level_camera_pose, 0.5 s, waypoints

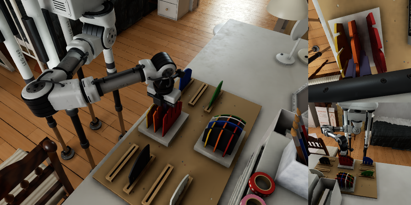R 41 658 572, 5 100 8, 84 0 -55, 4. Base. Camera 773, 0 73 68, 100 -1 0
R510665393505600508584500445004 B500500500

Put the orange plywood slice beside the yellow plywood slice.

R511667394500600500584500445000
